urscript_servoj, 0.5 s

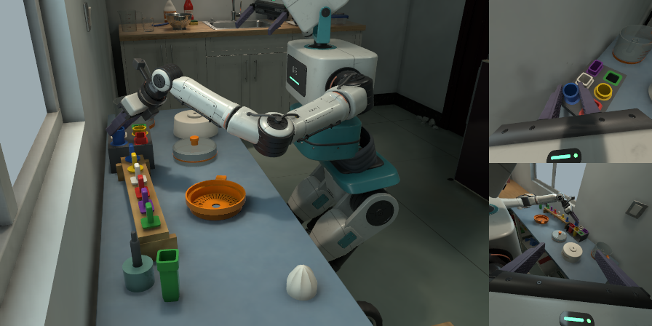R joints 103 126 -39 125 -23 82 -26, 218 -307 338, 64 64 -42, 74 -67 11, 128. L joints 80 32 -59 76 -104 62 -2, 701 104 127, 59 -49 -64, -65 -76 -1, 38. Torso joints 203. Base. Camera 554 1277 546, -17 -89 -43, -98 19 0
servoj([1.7913, 2.2030, -0.6881, 2.1743, -0.4073, 1.4234, -0.4484]) # right
rq_move(0) # right
servoj([1.3896, 0.5627, -1.0375, 1.3342, -1.8227, 1.0794, -0.0263]) # left
rq_move(179) # left
set_torso([0.203])
set_base([0.000, 0.000, 0.0000])

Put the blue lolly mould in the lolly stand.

servoj([1.3440, 0.5729, -1.0488, 1.3492, -1.8385, 1.0403, -0.0268]) # left
rq_move(159) # left
